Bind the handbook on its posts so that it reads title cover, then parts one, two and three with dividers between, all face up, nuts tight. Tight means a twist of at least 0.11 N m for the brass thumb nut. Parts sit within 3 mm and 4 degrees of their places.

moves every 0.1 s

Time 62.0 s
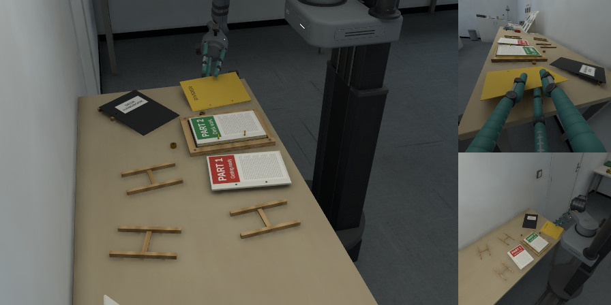C535 R478691637492520402433427490030e497622690

R495506501499503488500
R496507501499503489474
R497507500499503488500
R498507500500503489500
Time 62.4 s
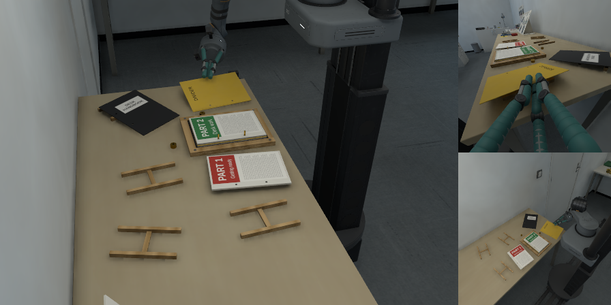C535 R477694637492520402420440494007e496626689

R498504500500502493500
R499501500500501498500
R500499500
R500496500
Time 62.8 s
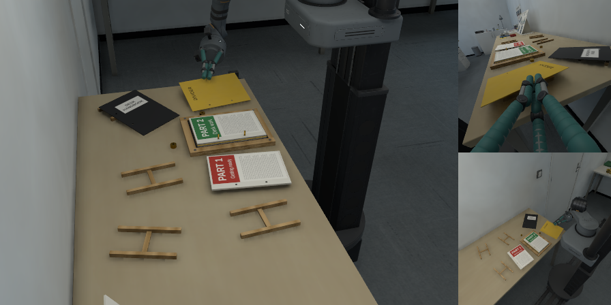C535 R476695638491521403418443496005e497626689

R500492500
R500488500
R500485500
R500485500
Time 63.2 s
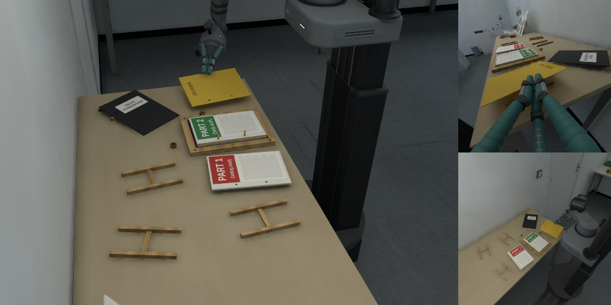C535 R476689638491521403418443496005e496620690

R500490500
hold
hold
hold
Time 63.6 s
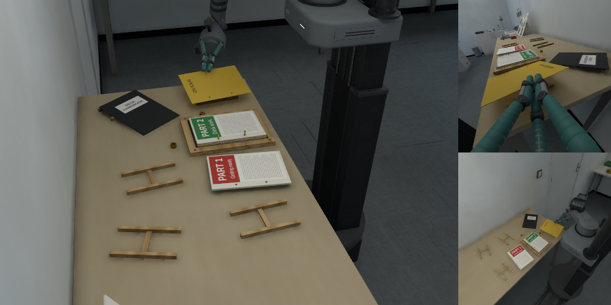C535 R476688638491521403418443496005e495618690

R504493486499501500500
R508486471499503500500e502480488
R510485459499503499500
R512487452498503499500
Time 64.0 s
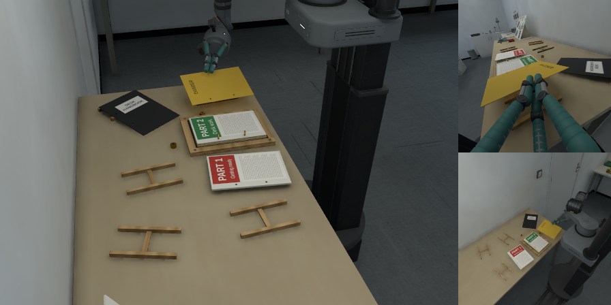C535 R480683624487520403418443500005e496611686

R513492450497503499500
R512497451497503499500
R513501450498503500500
R513504450498503500500
